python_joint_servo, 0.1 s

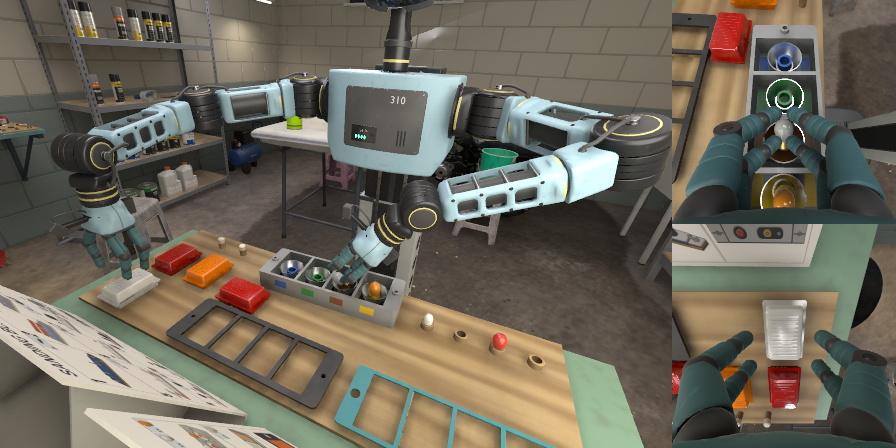R joints 83 45 -89 59 -92 84 -77, 585 -366 84, 0 0 -100, 1 -100 0, 63, tips 19 -40 131, 19 40 131, -19 40 131, -19 -40 131. L joints 91 50 -114 122 -89 33 -112, 382 27 75, 4 -62 -79, -100 -6 0, 4, tips 19 10 131, 19 -10 131, -19 -10 131, -19 10 131. Torso joints 729. Base. Camera 878 236 464, -81 -37 -47, -43 90 4
right.servo_j([1.440, 0.786, -1.548, 1.025, -1.614, 1.461, -1.344])
right.gripper.move(0.063)
right.move_thumb(0.019, -0.040, 0.131)
right.move_index(0.019, 0.040, 0.131)
right.move_middle(-0.019, 0.040, 0.131)
right.move_ring(-0.019, -0.040, 0.131)
left.servo_j([1.583, 0.868, -1.985, 2.127, -1.548, 0.584, -1.947])
left.gripper.move(0.004)
left.move_thumb(0.019, 0.010, 0.131)
left.move_index(0.019, -0.010, 0.131)
left.move_middle(-0.019, -0.010, 0.131)
left.move_ring(-0.019, 0.010, 0.131)
torso.move(0.729)
base.move(0.000, 0.000, 0.000)

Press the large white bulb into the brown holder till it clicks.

right.servo_j([1.440, 0.785, -1.548, 1.023, -1.614, 1.461, -1.345])
left.servo_j([1.578, 0.864, -1.987, 2.121, -1.551, 0.580, -1.947])
left.move_middle(-0.019, -0.011, 0.131)
